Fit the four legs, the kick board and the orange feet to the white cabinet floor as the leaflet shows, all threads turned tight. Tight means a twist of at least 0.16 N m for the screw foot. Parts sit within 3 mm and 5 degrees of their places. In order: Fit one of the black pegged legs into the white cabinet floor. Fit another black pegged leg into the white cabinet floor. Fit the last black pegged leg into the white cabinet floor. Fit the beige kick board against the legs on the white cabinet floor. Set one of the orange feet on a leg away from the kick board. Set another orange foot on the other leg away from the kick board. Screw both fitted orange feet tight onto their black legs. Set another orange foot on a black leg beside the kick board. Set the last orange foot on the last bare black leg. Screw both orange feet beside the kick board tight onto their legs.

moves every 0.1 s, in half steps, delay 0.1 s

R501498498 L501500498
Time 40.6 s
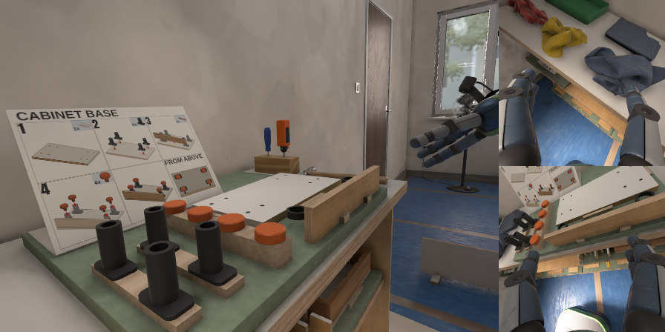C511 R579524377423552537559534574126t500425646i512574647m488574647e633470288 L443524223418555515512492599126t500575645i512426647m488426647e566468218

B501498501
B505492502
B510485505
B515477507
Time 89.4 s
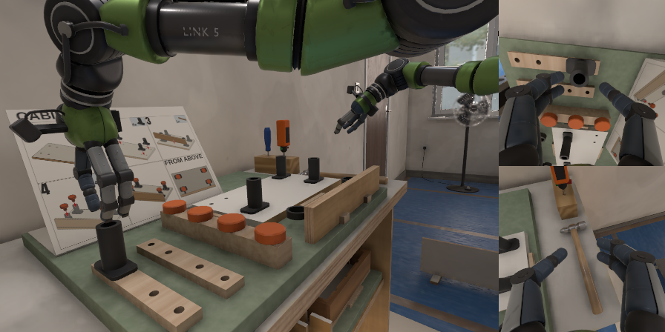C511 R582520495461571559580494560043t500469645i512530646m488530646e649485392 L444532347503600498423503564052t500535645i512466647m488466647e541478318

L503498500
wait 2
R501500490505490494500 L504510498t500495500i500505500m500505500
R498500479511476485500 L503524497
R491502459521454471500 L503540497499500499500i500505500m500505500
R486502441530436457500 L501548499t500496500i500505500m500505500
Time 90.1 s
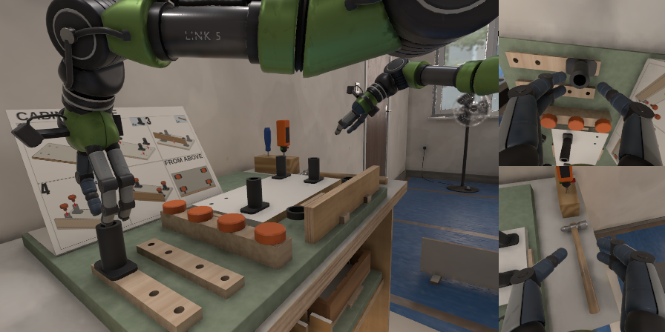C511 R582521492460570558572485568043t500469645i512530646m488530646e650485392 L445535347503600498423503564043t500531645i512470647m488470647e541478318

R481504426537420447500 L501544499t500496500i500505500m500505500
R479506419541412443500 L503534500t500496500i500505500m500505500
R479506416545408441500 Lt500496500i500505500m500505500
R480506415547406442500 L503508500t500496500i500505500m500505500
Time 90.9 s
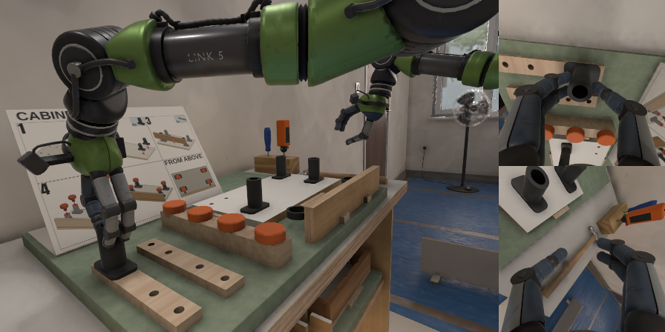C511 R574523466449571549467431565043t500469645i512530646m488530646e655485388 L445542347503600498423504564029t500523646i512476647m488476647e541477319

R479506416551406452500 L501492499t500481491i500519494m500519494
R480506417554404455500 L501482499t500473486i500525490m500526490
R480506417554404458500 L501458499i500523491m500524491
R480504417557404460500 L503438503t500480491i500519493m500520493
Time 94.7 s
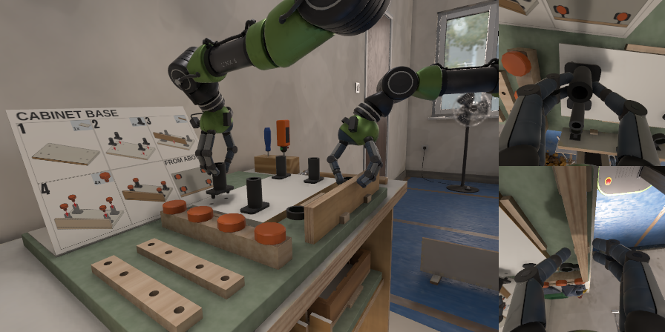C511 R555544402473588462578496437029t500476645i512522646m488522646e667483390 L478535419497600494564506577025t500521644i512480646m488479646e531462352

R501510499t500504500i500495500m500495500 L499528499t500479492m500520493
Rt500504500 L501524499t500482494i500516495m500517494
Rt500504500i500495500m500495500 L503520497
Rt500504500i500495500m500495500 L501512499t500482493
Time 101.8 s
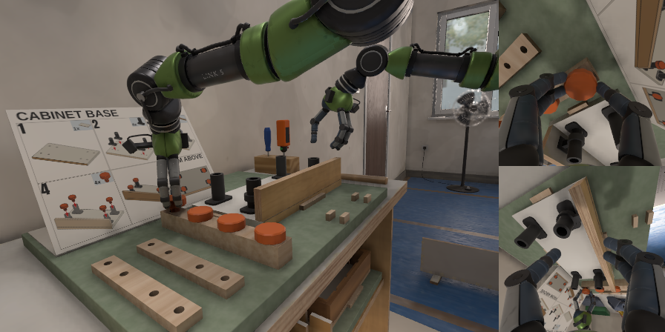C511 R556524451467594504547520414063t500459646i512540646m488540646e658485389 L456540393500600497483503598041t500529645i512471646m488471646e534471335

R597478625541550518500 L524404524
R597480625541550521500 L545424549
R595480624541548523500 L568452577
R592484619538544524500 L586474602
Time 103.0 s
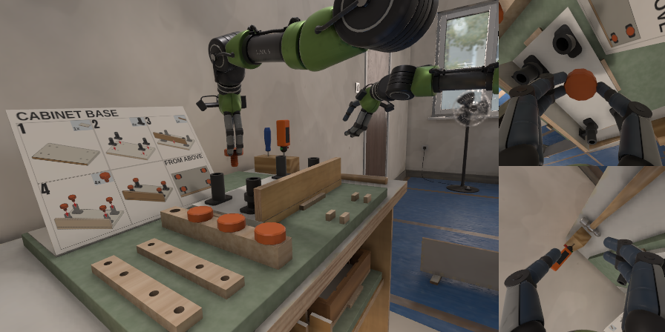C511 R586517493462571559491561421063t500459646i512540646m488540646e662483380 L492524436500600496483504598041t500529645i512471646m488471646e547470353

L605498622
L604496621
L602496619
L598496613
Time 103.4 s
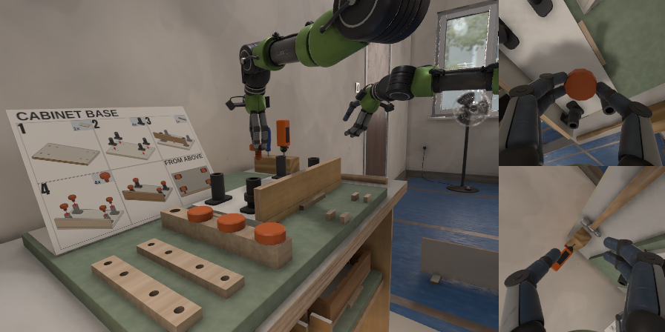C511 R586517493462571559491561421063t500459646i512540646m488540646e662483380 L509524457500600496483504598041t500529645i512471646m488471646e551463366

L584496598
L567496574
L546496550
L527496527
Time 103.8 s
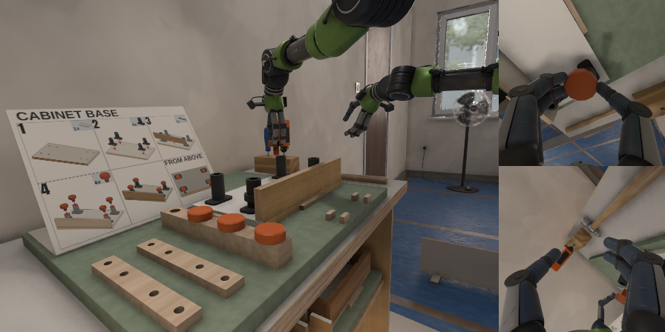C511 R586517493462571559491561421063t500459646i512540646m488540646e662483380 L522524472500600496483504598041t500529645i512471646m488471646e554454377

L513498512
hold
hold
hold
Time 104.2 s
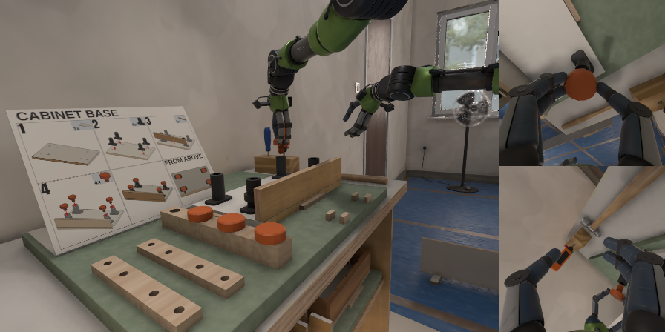C511 R586517493462571559491561421063t500459646i512540646m488540646e662483380 L524524475500600496483504598041t500529645i512471646m488471646e554452379

hold
hold
hold
L498496496
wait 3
L500500494
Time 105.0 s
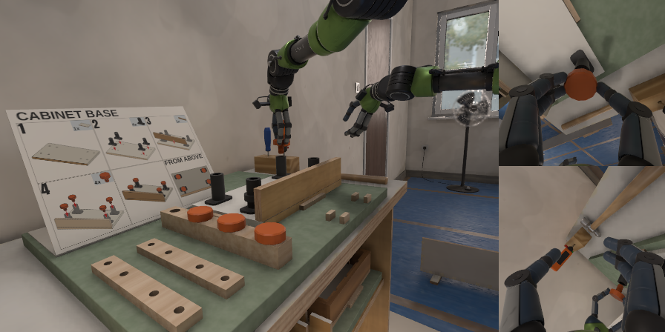C511 R586517493462571559491561421063t500459646i512540646m488540646e662483380 L524524475500600497483503598041t500529645i512471646m488471646e554452379

L500506494
L500512494
L500520494
L500524497
L500528497
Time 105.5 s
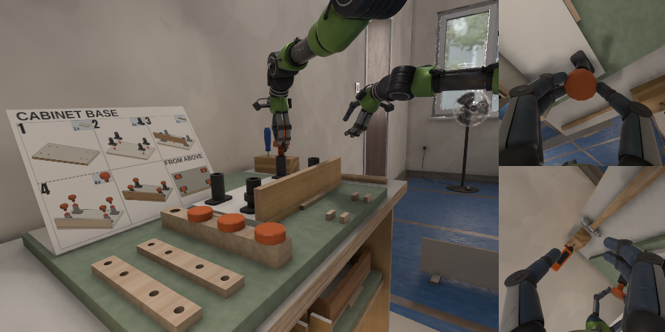C511 R586517493462571559491561421063t500459646i512540646m488540646e662483380 L524526475500600497483503598041t500529645i512471646m488471646e554451379

L500524497
L501520496
hold
hold
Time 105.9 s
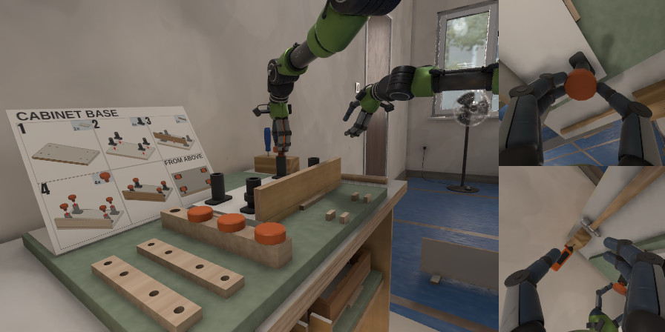C511 R586517493462571559491561421063t500459646i512540646m488540646e662483380 L524531475500600497483503598041t500529645i512471646m488471646e553449381

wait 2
L501500496t500492499i500507499m500507499
L501498496t500501500i500501500m500501500
Lt500501500i500498500m500498500
L501496496t500502500i500497500m500497500
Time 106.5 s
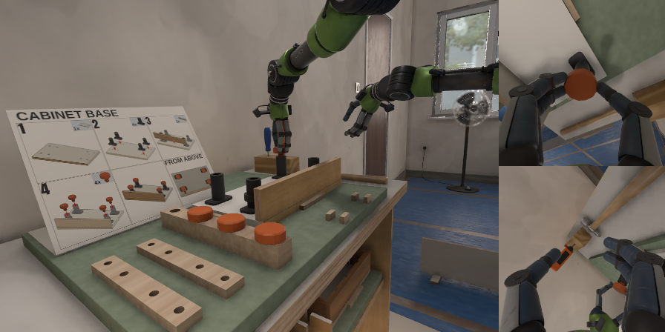C511 R586517493462571559491561421063t500459646i512540646m488540646e662483380 L524531475500600497483503598043t500530645i512470646m488470646e554450381

L500490497t500503500i500496500m500496500
L501482496t500508500i500492500m500492500
L498466493t500510500i500492500
L495456485501502499500t500507500
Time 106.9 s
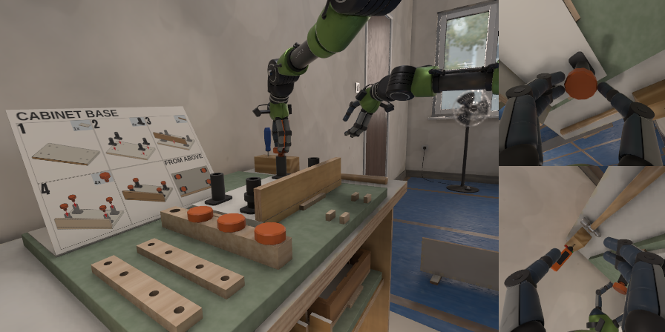C511 R586517493462571559491561421063t500459646i512540646m488540646e662483380 L524529475500600497483503598054t500536645i512464646m488464647e554451380

L481454461510504504500m500497500
L468460434519506509500
L452470398529510516500
L440476370537514522500
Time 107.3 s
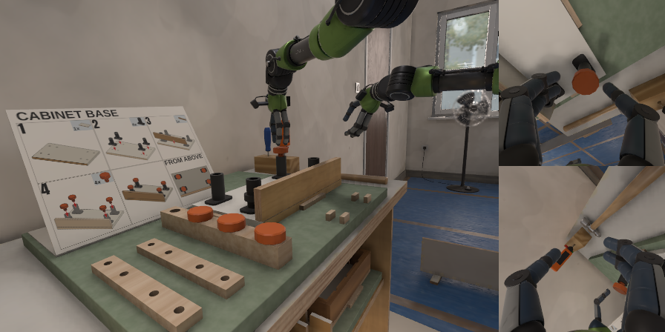C511 R586517493462571559491561421063t500459646i512540646m488540646e662483380 L520523469498600503485497599063t500541645i512460646m488460646e556464366

L429482352540514528500
L426484344538514532500
L426488344534514536500
L424490345527514538500
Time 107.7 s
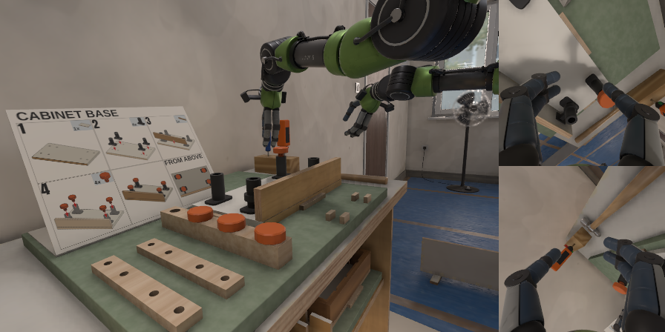C511 R586517492462571559491561421063t500459646i512540646m488540646e662483380 L509520447484596525495474597063t500541645i512460646m488460646e561480338

L423494347516512536500
L423498350505510534500
L423504350491508527500
L423508352480508519500
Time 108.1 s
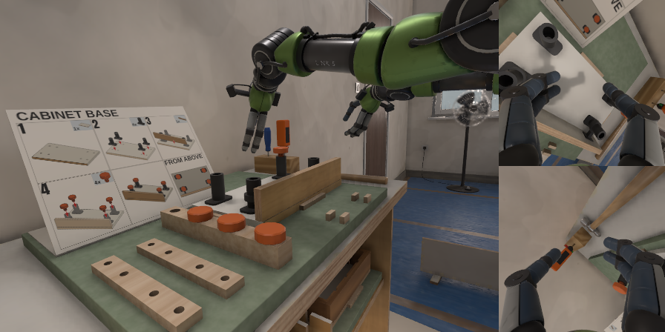C511 R586517493462571559491561421063t500459646i512540646m488540646e661483380 L496519423468588534507466594063t500541645i512460646m488460646e569484320

L422510354468508509500
L420514355459508498500
L421518358453508487500
L424520364451508477500
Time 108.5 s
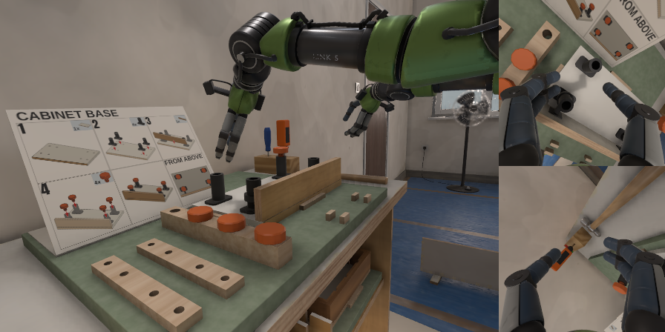C511 R586517493462571559491561421063t500459646i512540646m488540646e661483380 L484521399466592521514483598063t500541645i512460646m488460646e567484318

L433538386452506467500
L450560415456504463500
L469576448463502461500
L483580474470500462500
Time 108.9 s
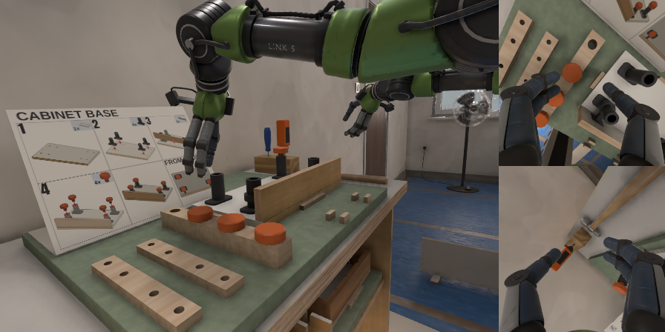C511 R586517493462571559491561421063t500459646i512540646m488540646e661483380 L474528381482598498516505599063t500541645i512460646m488460646e554481324

L494562489479498473500
L500542497488498484500
L503522500
hold
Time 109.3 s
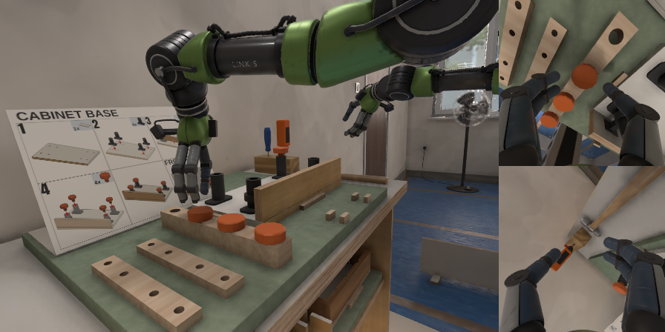C511 R586517493462571559491561421063t500459646i512540646m488540646e662483380 L472538379497599487517514598063t500541645i512460646m488460646e546478328

hold
hold
hold
hold
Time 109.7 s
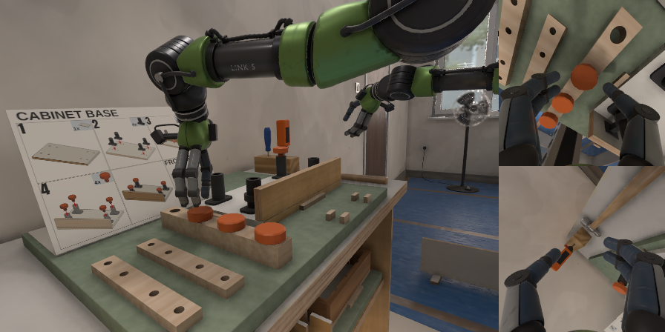C511 R586517493462571559491561421063t500459646i512540646m488540646e662483380 L472539379498599486517514598063t500541645i512460646m488460646e546478328

L501498499
hold
L503498500
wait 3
R488500495497498494500 L503508500t500497500i500502500m500502500
R471500490495494488500 L503518500t500495500i500505500m500505500
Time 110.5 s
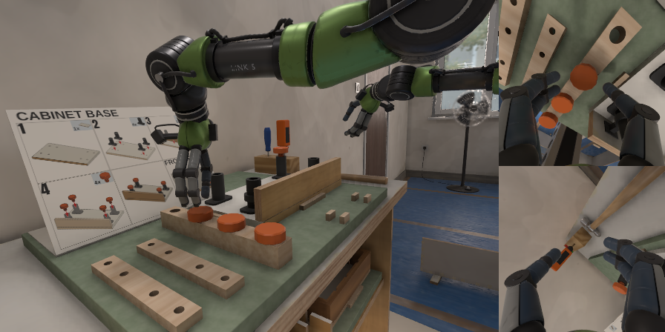C511 R586517492462571559491561421063t500459646i512540646m488540646e661483380 L472539379498599486517514598063t500541645i512460646m488460646e546478328

R441498485487486475500 L503530500t500495500
R417500479481478464500 L501536501t500495500i500505500m500505500
R394500474475470456500 L501534501t500495500i500505500m500505500
R382502469471464452500 L500526500t500495500i500505500m500505500
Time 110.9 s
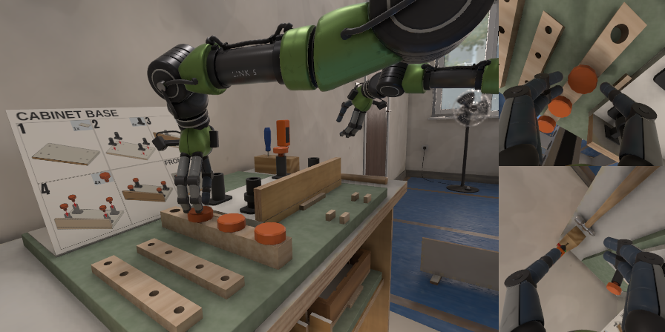C511 R577518490468580552505556417063t500459646i512540646m488540646e656485388 L473544380498599486517514598052t500535645i512465646m488465647e546478328

R377500467466460454500 L501514499t500495500i500505500m500505500
R376500464465458455500 Lt500495500i500505500m500505500
R376498464464456457500 Lt500500501i500501500m500501500
R375500465463456461500 Lt500494499i500504499m500504499
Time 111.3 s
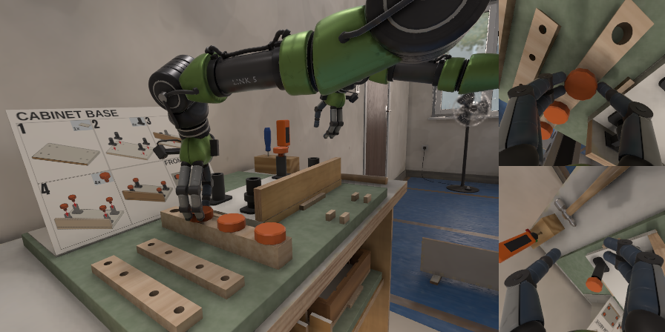C511 R557519485483593531535535413063t500459646i512540646m488540646e639484402 L473546380498599486517514598044t500531646i512470647m488469647e546478328

R377500467461456462500 Lt500488497i500509498m500509498
R379502469460458467500 Lt500483494i500512497m500513497
R391502472462460471500 L501494499t500484495
R407506475466466478500 L501484499t500484495i500513497m500514497
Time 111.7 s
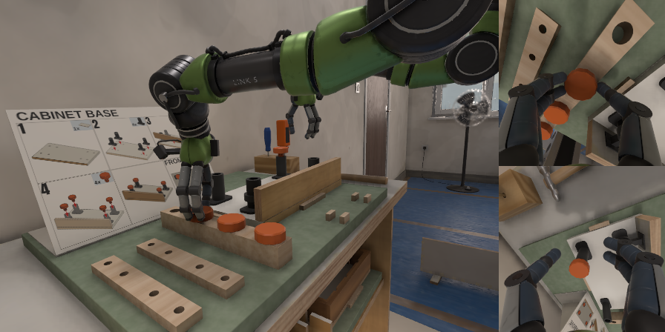C511 R537520479499600508560507420063t500459646i512540646m488540646e618478415 L473547380498599486517514598042t500529645i512470646m488470646e546478328

R430510479474474484500 L501462499t500485496
R450514484480480490500 L503438500
R468514490487488494500 L504412501
R480510493490492496500 L505398507500496500500
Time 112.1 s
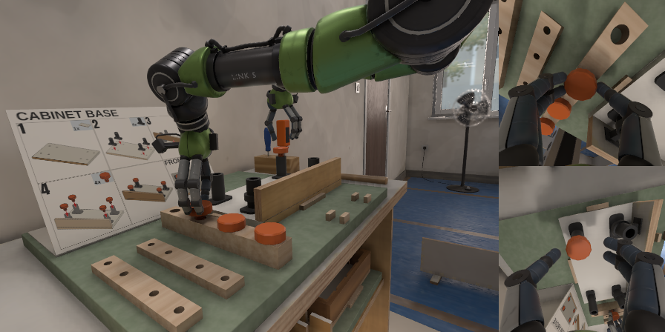C511 R526522475509599493571489431063t500459646i512540646m488540646e606471421 L472541380498599486517514598042t500529645i512470646m488470646e547479328

R490506496 L506404532500484500500
L507422561500468500500
L512450597501446499500
L516472628501432499500
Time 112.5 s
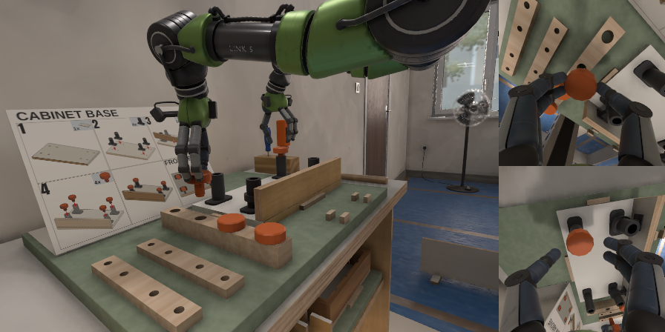C511 R524523475510599491573486433063t500459646i512540646m488540646e604470422 L473526385499599486507514599042t500529645i512470646m488470646e546477331

L517486645501422501500
L519494646501422501500
R503498500 L518496627501432501500
L515496603501446501500
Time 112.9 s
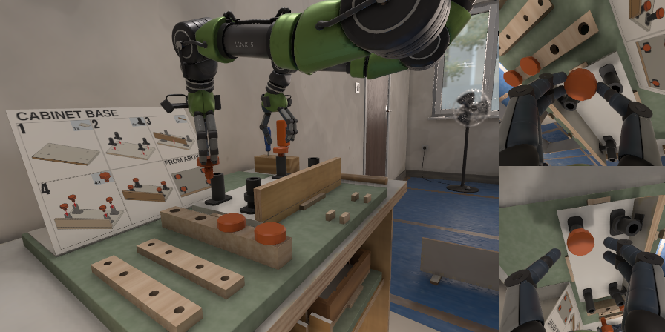C511 R523523475510599490573486433063t500459646i512540646m488540646e604470422 L475524408505599487466514593042t500529645i512470646m488470646e543473342

L511496569501464501500
L506496541501478501500
hold
L503498506
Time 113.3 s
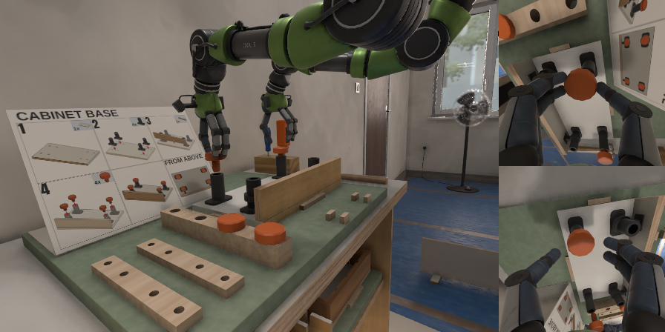C511 R524523475510599490573486433063t500459646i512540646m488540646e604470422 L477524419507599488448514584042t500529645i512470646m488470646e542470348

hold
hold
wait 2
R501508499t500504500i500496500m500496500 L501502499500498500500
R501518499t500505500i500495500m500495500 L501506499
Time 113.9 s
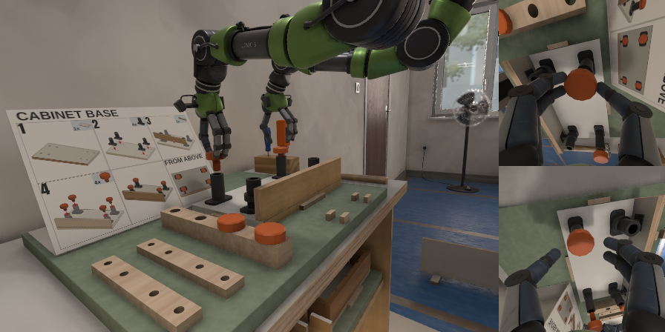C511 R524523475510599490573486433063t500459646i512540646m488540646e604470422 L477524420507599489447514584042t500529645i512470646m488470646e542470348

R501530499t500505500m500495500 L501514499
R501534499t500505500i500495500m500495500 L501518499
R503532500t500505500i500495500m500495500 L501524499
R504524498t500505500i500495500m500495500 L501526499
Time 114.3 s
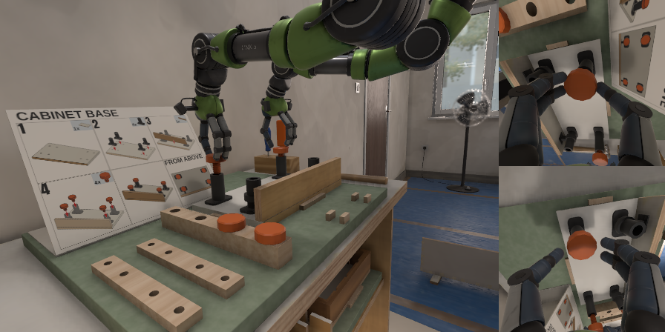C511 R523528475510599490573486433051t500466646i512534646m488534646e604470422 L477527420508599489446514583042t500529645i512470646m488470646e542470348

R504514498t500505500i500495500m500495500 L503524497
Rt500505500i500495500m500495500 L503518497
R501502499t500501500i500499500m500499500 L503512497
Rt500507498i500496499m500495499
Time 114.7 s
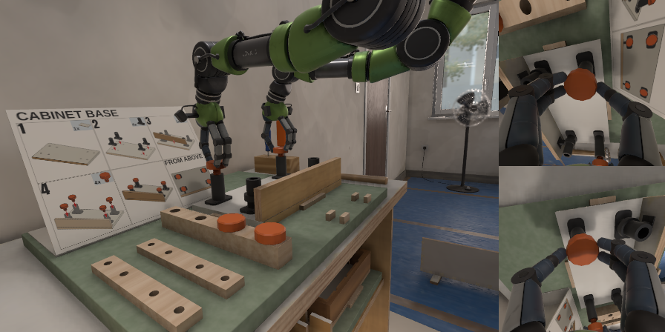C511 R524530475510599491573486433044t500469646i512530647m488531647e604470422 L477530420508599489446514583042t500529645i512470646m488470646e542470348

Rt500513496i500491498m500490498
Rt500517495i500488497m500487497
Ri500488497
Ri500487497m500486497
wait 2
R501500499500518500500 L503502500500518500500
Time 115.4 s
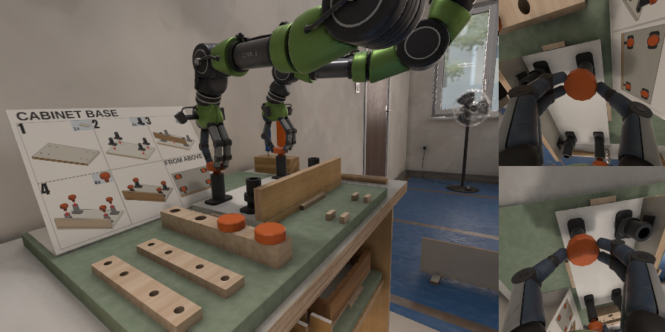C511 R524531475510599490573486433041t500471645i512530646m488530646e604470423 L477531420507599489446514583042t500529645i512470646m488470646e542470348

R503500500500540500500 L504502498500540500500
R504500498500576500500 L506502500499576499500
R504502498500606500500 L507502498499608499500
R506502500500628500500 L507502498500630500500
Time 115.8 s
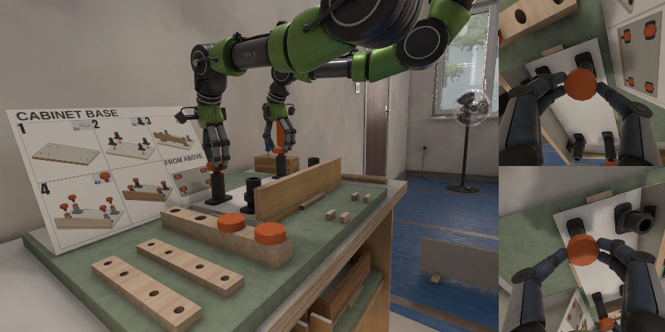C511 R524531475507599488553486417041t500471645i512530646m488530646e603469422 L477531420504599486469514594042t500529645i512470646m488470646e540469349

R506502500501638499500 L506502497501640499500
R506502500501642499500 L506502497501644499500
R506502497501644499500 L506502497501644499500
R506502497501644499500 L504502496501644499500
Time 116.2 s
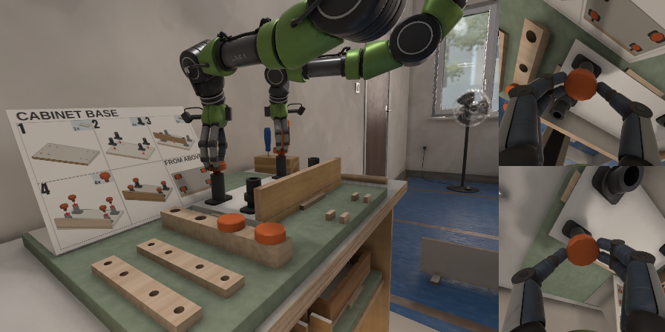C511 R524531475497599485482485403041t500471645i512529646m488530646e597465424 L478531420493599486542515590042t500529645i512470646m488470646e535465352

R506502497501644499500 L504502496500644497500
R504502496501642499500 L503502494500644497500
R504502496500642497500 L503502494500644497500
R504502496499642499500 L501502493499644499500
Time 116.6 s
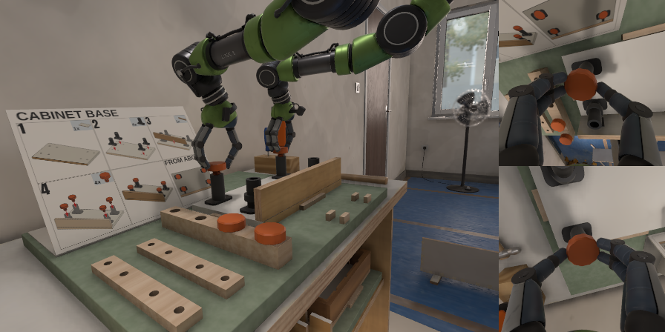C511 R524531475487599493418485445041t500471645i512529646m488530646e591458428 L478531420485599495593515533042t500529645i512471646m488470646e530458357

R503502494499644499500 L501502493499644499500
R503502494497644500500 L501502493497644497500
R503502494497644500500 L501502493496644499500
R501502496497644500500 L500502494497644500500
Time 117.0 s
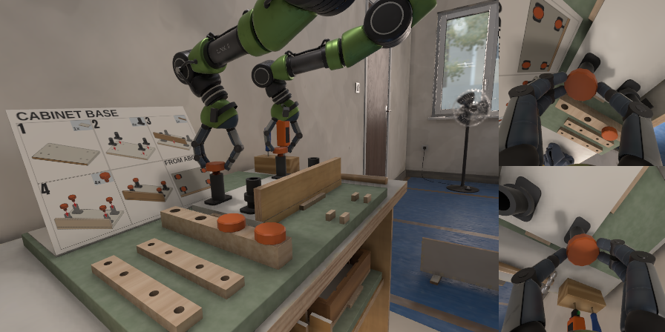C511 R524531474486599504403485520041t500471645i512529646m488530646e587452433 L478531419487599507589515456042t500529645i512471646m488470646e528452363

R501502496497644500500 L500502494497644500500
R500502497496644502500 L498502496497644500500
R500502497497644503500 L498502496497646500500
R497502497497644503500 L497502497499646501500
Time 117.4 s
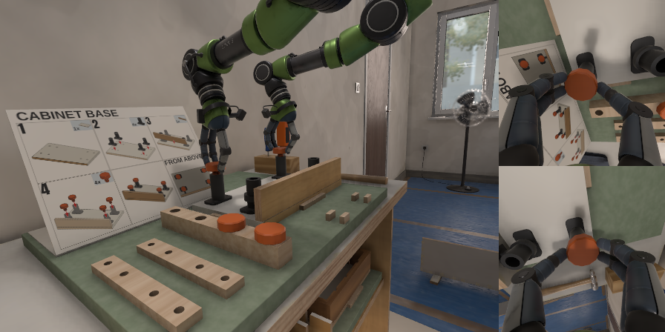C511 R524531474493599513447485583041t500471645i512529646m488530646e589453435 L477531419496599514531515406042t500529645i512471646m488470646e531453364

R499502499497644503500 L500502497499646501500
R499502499499644504500 L499502499499644501500
R499502499500644503500 L499502499499644501500
R500502500500644503500 L499502501500644503500
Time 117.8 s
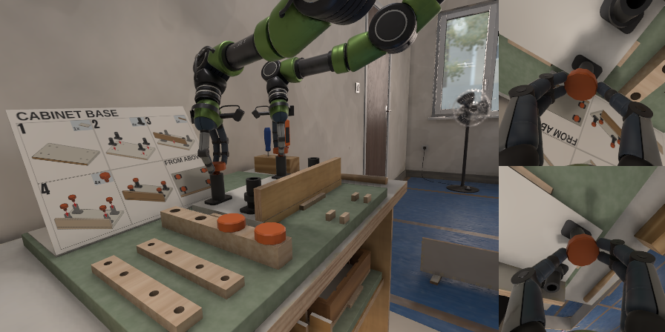C511 R524531474504599514523485596041t500471645i512529646m488530646e596460433 L477531419507599513454515412042t500529645i512471646m488470646e536460360

R499502501500644503500 L500502500500646503500
R500502503500644503500 L501502501500646503500
R500502503502644504500 L501502501500644503500
R500502503502644504500 L502502504500644503500
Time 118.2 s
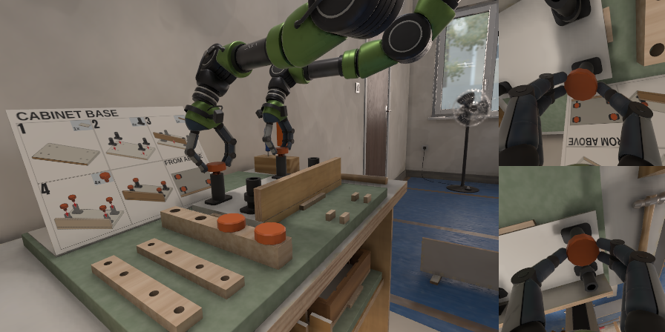C511 R524531474514599507585485551041t500471645i512529646m488530646e602466428 L477531419515599504405515472042t500529645i512471646m488470646e541466354

R500502503502640504500 L503502503501640501500
R501502501502620504500 L503502503503622503500
R501502501503594503500 L503502503503596503500
R501502501503560503500 L501502501503562503500
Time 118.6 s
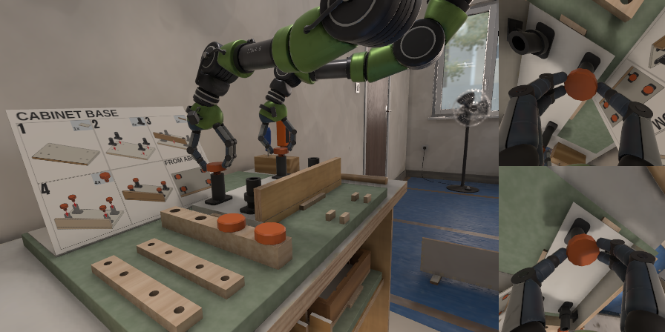C511 R524531475514599497597486481041t500471645i512529646m488530646e605469424 L477531419513599493411515543042t500529645i512471646m488470646e543469350

R500502500501532501500
hold
hold
hold
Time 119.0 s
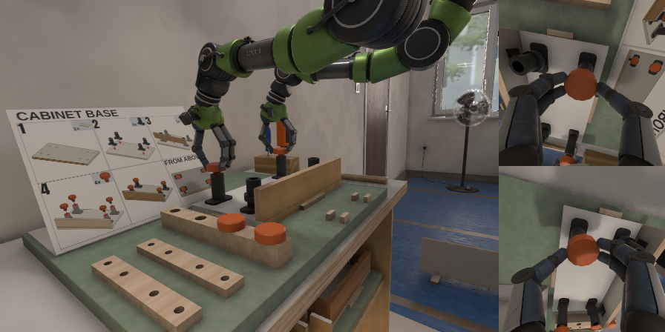C511 R523531475512599495591486462041t500471645i512529646m488530646e605470424 L477531420511599492421513560042t500529645i512471646m488470646e543470349

R501500499
Rt500508499i500494499m500493499 Lt500492499i500507499m500507499
R501500499500496500500t500501500i500499500m500499500 L503500497500498500500t500500501i500501500m500501500
R501500499500486500500t500499500i500502500m500502500 L503500497500488500500t500501500i500499500m500499500
R501500499500470500500t500498500i500503500m500503500 L503500497500470500500t500502500i500497500m500497500
R503500497501442499500t500497500i500504500m500504500 L503500497499442499500t500503499i500496500m500496500
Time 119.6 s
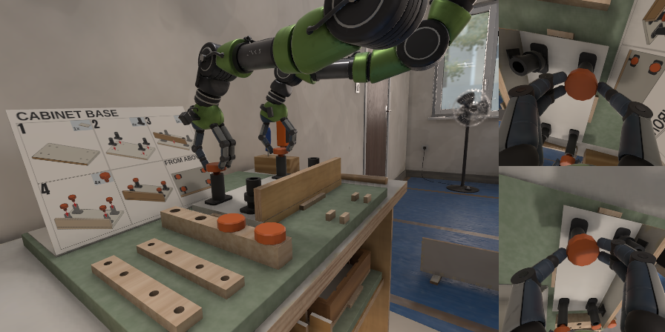C511 R523531475513599495593486465045t500469645i512531646m488532646e605470424 L477531419511599492419514557045t500531645i512469646m488469646e543470349

R503498497501408499500t500497500 L501498496500408500500
R503496494500382500500i500501500m500501500 L501496496500382500500t500502500
R501496496499366501500 L501496496499368501500t500502500
R501498496499360501500t500498500 L500496497499362501500i500499500
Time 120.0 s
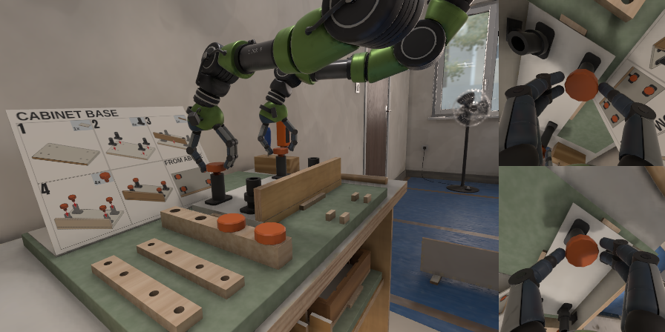C511 R524531475515599503598485514051t500466645i512534646m488534646e604468426 L477532419515599499402515511051t500534645i512466646m488466646e542468352

R501498496499358501500 L501498496499360501500
R501498496499358501500t500499500 L500496497500358503500t500501500
R501496496499360501500t500499500i500501500 L501496496499358501500
R503496494497360500500 L503496494499358501500
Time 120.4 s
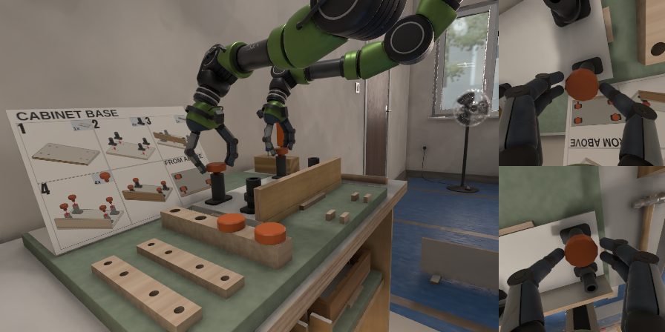C511 R524532474509599513559485579052t500465645i512534646m488534646e599462431 L477532419512599509422515439053t500535645i512466646m488465646e539463358

R504496496497360500500m500501500 L503498494497358500500
R504496496499358499500 L503498494497360500500
R506498497499358499500 L504496496497360500500
R506498497499358499500 L505496494499360499500
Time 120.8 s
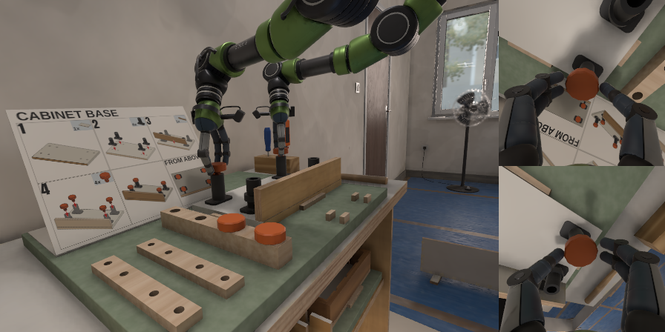C511 R524532475497599515486485598053t500465645i512535646m488535646e592455434 L477532419501599515489515402053t500535645i512466646m488465646e533455363

R506496497499360499500 L505496494499358499500
R506496497500360497500 L506496497499358499500
R507496495500360497500 L506496497499358499500
R506496497500358497500 L506496497500360500500
